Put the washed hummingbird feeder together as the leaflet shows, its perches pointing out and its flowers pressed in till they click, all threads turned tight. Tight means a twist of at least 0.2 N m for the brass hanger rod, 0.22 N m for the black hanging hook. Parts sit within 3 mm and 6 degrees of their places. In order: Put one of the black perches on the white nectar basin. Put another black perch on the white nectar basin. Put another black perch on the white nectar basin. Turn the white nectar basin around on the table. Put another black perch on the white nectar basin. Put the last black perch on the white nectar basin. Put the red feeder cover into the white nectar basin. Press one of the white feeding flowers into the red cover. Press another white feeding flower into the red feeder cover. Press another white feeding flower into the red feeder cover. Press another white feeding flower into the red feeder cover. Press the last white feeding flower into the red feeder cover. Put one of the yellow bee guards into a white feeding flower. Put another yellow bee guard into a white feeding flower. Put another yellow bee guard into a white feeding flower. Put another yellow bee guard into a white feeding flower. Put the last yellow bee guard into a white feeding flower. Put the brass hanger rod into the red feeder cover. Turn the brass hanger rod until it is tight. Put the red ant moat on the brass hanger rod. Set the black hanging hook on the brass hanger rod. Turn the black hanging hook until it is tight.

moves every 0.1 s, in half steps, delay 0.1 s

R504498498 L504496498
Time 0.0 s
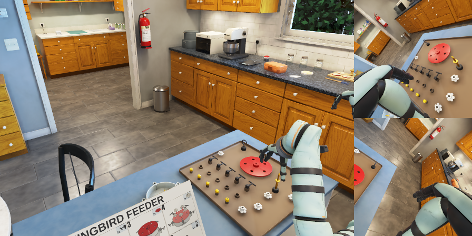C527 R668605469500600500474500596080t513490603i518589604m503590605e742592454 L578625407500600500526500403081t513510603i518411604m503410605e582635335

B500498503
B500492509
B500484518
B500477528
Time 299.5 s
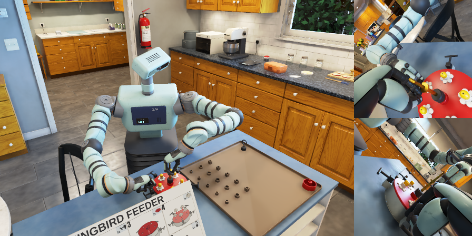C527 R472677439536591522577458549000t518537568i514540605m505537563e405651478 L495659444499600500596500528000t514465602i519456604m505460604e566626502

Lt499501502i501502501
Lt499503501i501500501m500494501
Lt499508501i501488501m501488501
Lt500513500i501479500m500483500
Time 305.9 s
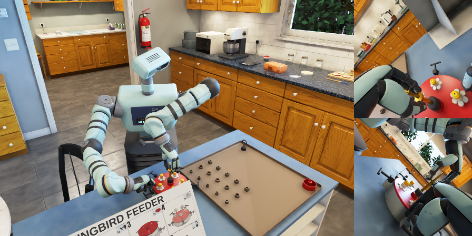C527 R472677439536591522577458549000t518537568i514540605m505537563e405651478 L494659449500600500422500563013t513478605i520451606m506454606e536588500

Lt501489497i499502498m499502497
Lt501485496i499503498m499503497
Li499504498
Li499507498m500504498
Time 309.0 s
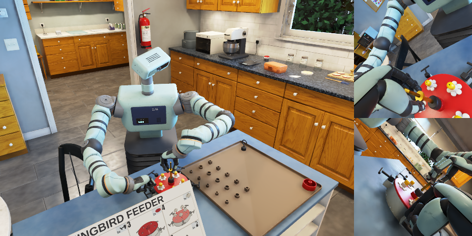C527 R472677439536591522577458549000t518537568i515540604m505537563e405651478 L493659449500600500591500459012t510476605i521449606m505454605e554625495

Lt501505499i499494499m500492500
Lt501507499i499491499m500487500
L499498502t502504500i500493500
Lt502501500i500496500
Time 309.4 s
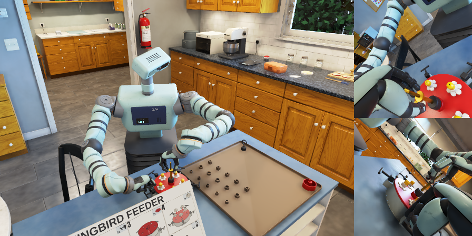C527 R472677439536591522577458549000t518537568i515540604m505537563e405651478 L493659449500600500591500459026t511482604i520442605m505444605e554625495

L500498503500492500500
L504496505500454500500
L508496506500414500500e566486542
L508496506500396500500
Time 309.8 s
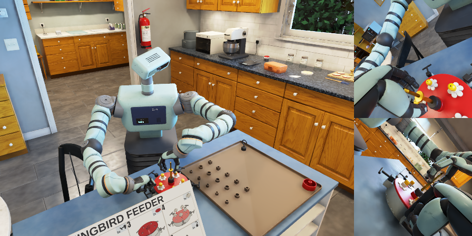C527 R472677438536591522577458549000t518537568i515540604m505537563e404651478 L493660449501600501598499482029t513482604i520440605m505440605e562624500

L505496504499392502500
Ri500501500 L500496503499392502500
L499496502499392502500
L498496503499392502500
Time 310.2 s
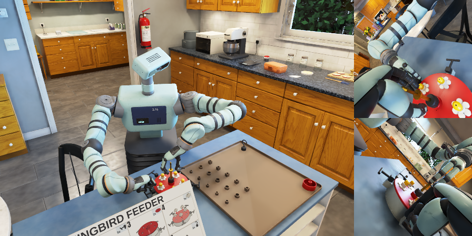C527 R473677439536591522577458549000t518537568i515539604m505537563e405651478 L494660449501600501580498560029t513482604i520440605m505440605e570614508

L498496503499392502500
Ri500501501 L499496502499392502500
L497496500498392499500
L497496500498392499500
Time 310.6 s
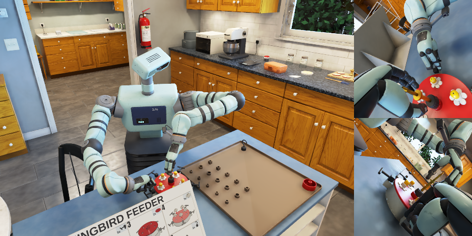C527 R472677439536591522577458549000t518537568i515539604m505537563e405651478 L494660449499600502511498599029t513482604i520440605m505440605e561602505

L499494502498392499500
L500494503500392497500e388438476
L500494503500398497500
L499494502498436496500
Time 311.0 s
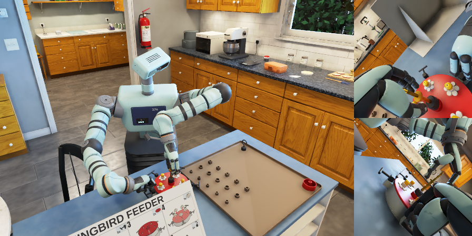C527 R472677439536591522577458549000t518537568i515540604m505537563e405651478 L494660449498600501435498576029t513482604i520440605m505440605e540590501

L499496502500478497500
hold
hold
hold
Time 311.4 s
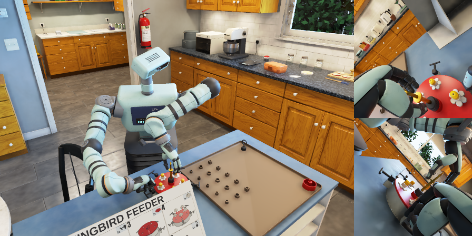C527 R472677439536591522577458549000t518537568i515540604m505537563e405651478 L494659449499600500422499563029t513482604i520440605m505440605e536588500

L499496504
hold
hold
Lt500496500i500504500m500505500
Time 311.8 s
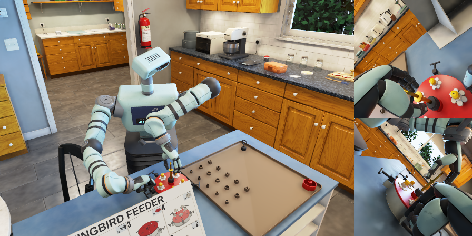C527 R472677439536591522577458549000t518537568i515540604m505537563e405651478 L494659449499600500422499563029t513482604i520440605m505440605e536588501

hold
Lt500496500i500505500m500505500
Lt500497500i500505500m500505500
Lt500497500i500505500m500505500
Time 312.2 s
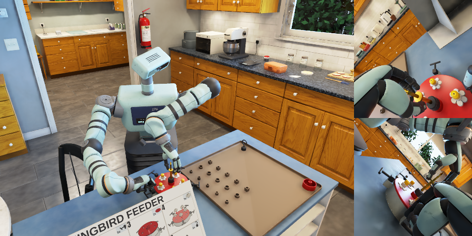C527 R472677439536591522577458549000t518537568i515540604m505537563e405651478 L494659449499600500422499563019t513477604i520445605m505446605e536588501

Lt500497500i500505500m500505500
Lt500501500i500505500m500505500
Li500505500m500505500
Li500501500m500505500
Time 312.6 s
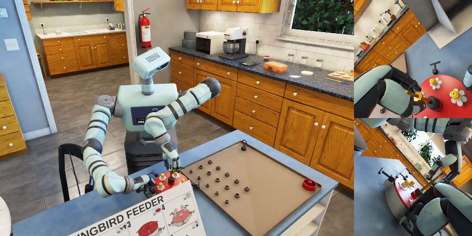C527 R472677439536591522577458549000t518537568i515540604m505537563e405651478 L494659449499600500422499563014t513477604i520450606m505451606e536588501

Lt500496499i499502499m500501499
Lt501491498i499503498m500501498
hold
Lt500492499m500503499
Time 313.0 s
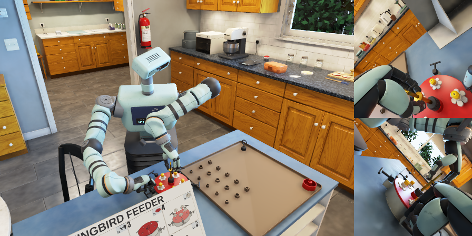C527 R472677439536591522577458549000t518537568i515540604m505537563e405651478 L494659449499600500422499563012t513476604i520450605m505452605e536588500

Lm500503499
L500496500500520500500i499504499
L500498500500560500500t501493498
L500498503500586500500
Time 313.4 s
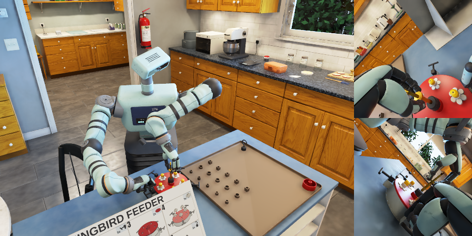C527 R472677439536591522577458549000t518537568i515540604m505537563e405651478 L494659449499600501437499578012t513475604i520450605m506452605e542591501

L500498503500594500500t500492498i499506499m499504499
Ri500499500 L499498502499594502500t499492498i499507498m499504498
L499498502499594502500t499491498
L499498502500596500500
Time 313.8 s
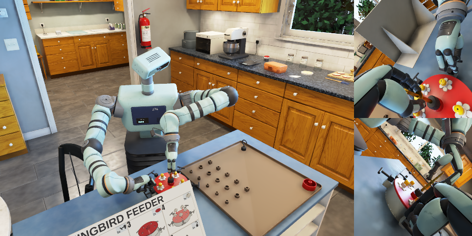C527 R472677439536591522577458549000t518537568i515539604m505537563e405651478 L494659449500600501503499600011t514475604i520450606m505453605e561603505

Ri499501500 L498498503500596500500
L498498503499594502500
L499498502500594503500
Ri499502501 L499498502500594503500
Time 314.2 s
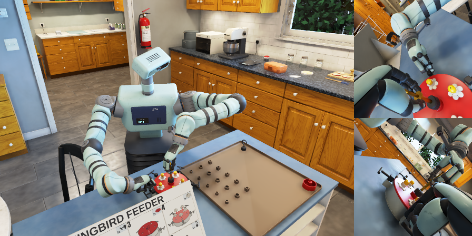C527 R472677439536591522577458549000t518537568i515538604m505537563e405651478 L494659449501600501568499573011t513475604i520450606m505453605e569613508

Ri500502501 L499498502499594502500
L499498502500594500500
L496498502502596501500
L496498502502596501500
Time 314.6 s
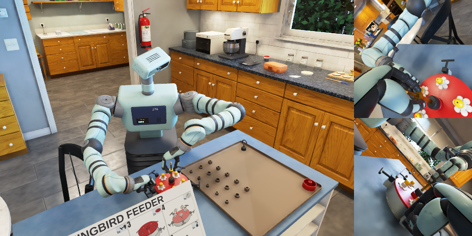C527 R472677439536591522577458549000t518537568i515540605m505537563e405651478 L494659449501600500600499510011t513475604i520450605m505453604e565622502

L495498504500596500500t498491497m501502499
L495498504500574500500
L496498502500536500500
hold
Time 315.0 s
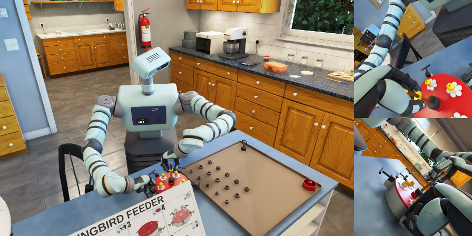C527 R472677439536591522577458549000t518537568i515540605m505537563e405651478 L493660449500600500591500459011t513475604i520450605m506453604e555625495

L499496504
hold
Lt500495499i500503499m500501500
Lt501500500i500499500m500501500
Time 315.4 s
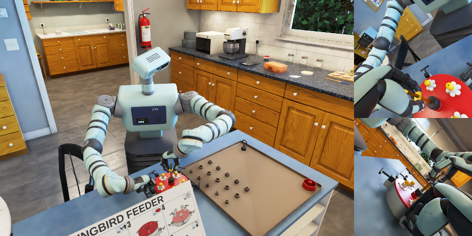C527 R472677439536591522577458549000t518537568i515540605m505537563e405651478 L493659449500600500591500459012t512475604i520450605m506452605e555625495

Lt500501500m500499500
Lt500501500i500498500m500498500
Lt500502500i500498500m500497500
Lt500503500i500497500m500497500
Lt500507500i500491500m500490500
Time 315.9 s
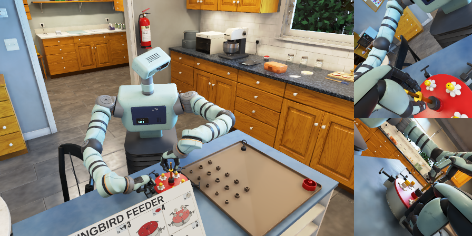C527 R472677439536591522577458549000t518537568i515540605m505537563e405651478 L493659449500600500591500459016t512478604i520448605m506450605e555625495

Lt500505500
Lt500502500
Li500498500
L502498501500474500500
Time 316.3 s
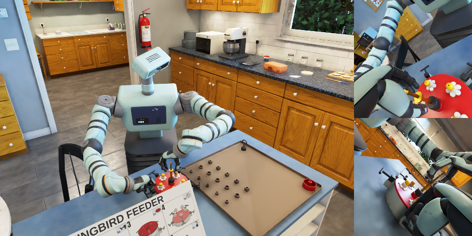C527 R472677439536591522577458549000t518537568i515540605m505537563e405651478 L493659449500600500591500459030t512483604i520440605m506441605e555625495

L506498502500432500500e552492531
L509496504500402500500
L506496505500392500500
L500496503499392502500
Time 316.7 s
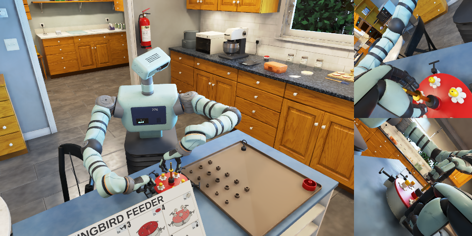C527 R473677439536591522577458549000t518537568i515540605m505537563e404651478 L495660449502600501597498523029t512482604i520440605m506440605e567621504

L497496500499394502500
L497496500499394502500
L499496502499392502500
L498496503499392502500
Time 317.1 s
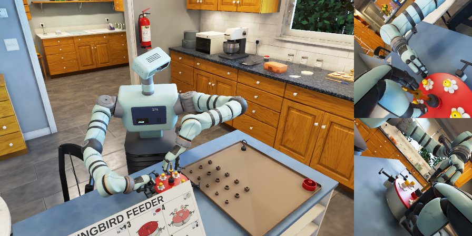C527 R472677439536591522577458549000t518537568i515540605m505537563e405651478 L495660449500600502558498581029t512482604i520440605m506440605e569609509

L498494503497392500500
L499494502498392499500e425444469
L499496502498392499500
L499496502500390497500
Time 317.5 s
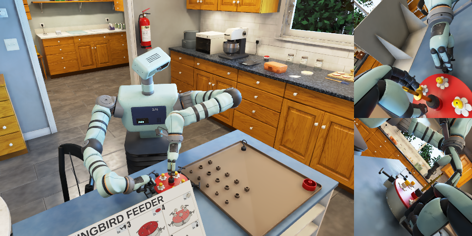C527 R472677439536591522577458549000t518537568i515540605m505537563e405651478 L495660449498600501481498598029t512482604i520440605m506440605e554597503

L499496502500390497500
L499494502498416496500
L499494502500460497500
hold
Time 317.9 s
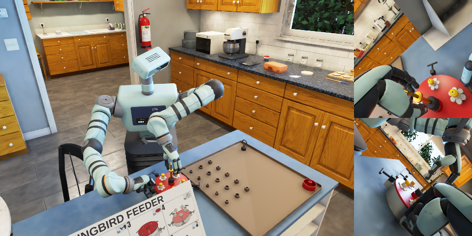C527 R472677439536591522577458549000t518537568i515540605m505537563e405651478 L495660449499600500423499564029t512482604i520440605m506440605e537589500

hold
hold
hold
hold
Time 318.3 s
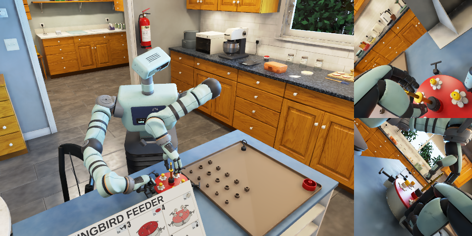C527 R472677439536591522577458549000t518537568i515540605m505537563e405651478 L495660449499600500422499563029t512482604i520440605m506440605e537589500

hold
hold
Lt500497500i500503500m500502500
Lt500494500i500505500m500505500
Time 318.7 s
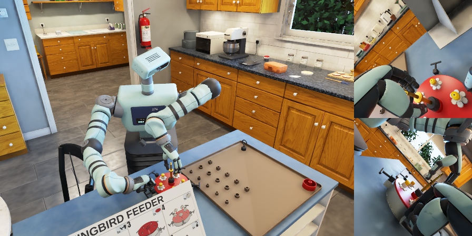C527 R472677439536591522577458549000t518537568i515540605m505537563e405651478 L495660449499600500422499563029t512482604i520440605m506440605e537589500

L500496503i500505500
Lt500495500i500506500m500505500
Lt500501500i500506500m500505500
Li500506500m500505500
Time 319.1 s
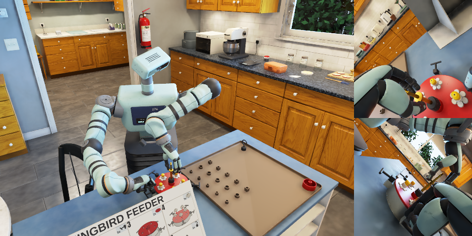C527 R472677439536591522577458549000t518537568i515540605m505537563e405651478 L495659449499600500422499563018t512477605i520446606m506446605e537589500

Li500506500m500505500
Li500506500m500505500
Lm500505500
Li499501499m500505500
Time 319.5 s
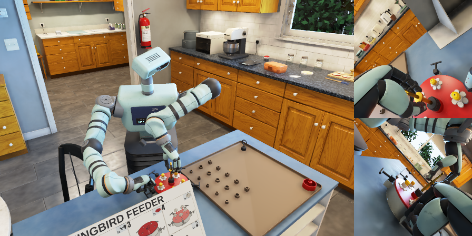C527 R472677439536591522577458549000t518537568i515540605m505537563e405651478 L495659449499600500422499563014t512479605i521452606m506452605e537589500

Lt501498500i499503499m500501500
Lt501493499i499505499m499501499
Lt501489498i499507498m499503498
Lt501491498i499506498
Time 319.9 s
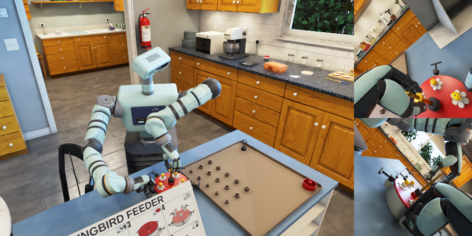C527 R472677439536591522577458549000t518537568i515540605m505537563e405651478 L495659449499600500422499563012t512478605i520453606m505454605e537589500

Lt501490498i498507498
Lm500504499
L500498503498506499500
L499498502500540500500
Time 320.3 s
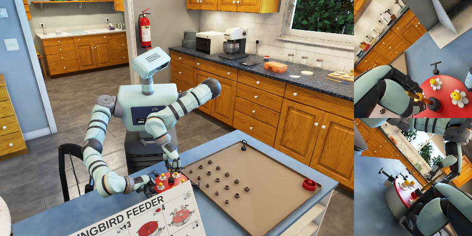C527 R472677439536591522577458549000t518537568i515540605m505537563e405651478 L495659449499600500423499563011t512477605i520453606m505454605e537589500

L499498502500576500500i499508497m500503498
L500498503500590500500t500489497m500504498
L500498503500594500500t500488497i498509497
L499498502499596502500
